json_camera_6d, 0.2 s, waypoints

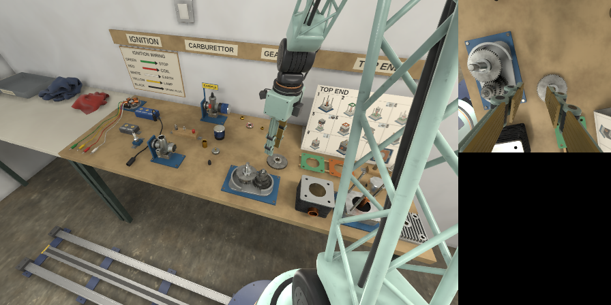R 175 -28 776, -2 71 70, 61 -55 57, 47. Base. Camera 669, 0 -70 -71
{"arm": {"position": [0.175, -0.028, 0.776], "rotation": [-0.794, -0.441, 0.418, 0.607, -0.550, 0.573], "gripper": 0.047}, "base": [0.000, 0.000, 0.000]}

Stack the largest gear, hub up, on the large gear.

{"arm": {"position": [0.218, -0.006, 0.843], "rotation": [-0.789, -0.437, 0.432, 0.615, -0.561, 0.555], "gripper": 0.047}, "base": [0.000, 0.000, 0.000]}
